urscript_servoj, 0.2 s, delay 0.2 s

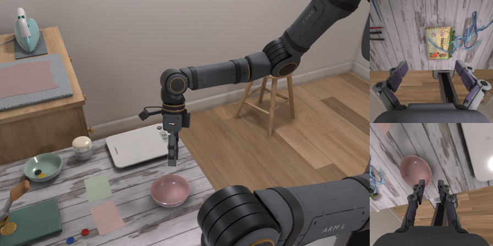R joints 12 23 78 38 -84 25, 512 -314 88, 14 25 -96, -48 -83 -29, 33. L joints 51 0 56 0 -106 0, 641 216 259, 0 0 -100, 0 -100 0, 106. Torso joints 830. Camera 772 394 782, -31 -74 -60, -92 40 -1
servoj([0.2055, 0.4044, 1.3664, 0.6615, -1.4592, 0.4282]) # right
rq_move(177) # right
servoj([0.8856, -0.0002, 0.9696, -0.0003, -1.8541, 0.0016]) # left
rq_move(0) # left
set_torso([0.830])

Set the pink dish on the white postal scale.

servoj([0.2118, 0.3846, 1.3341, 0.6435, -1.4373, 0.4138]) # right
servoj([0.8862, -0.0001, 0.9683, -0.0002, -1.8535, 0.0015]) # left
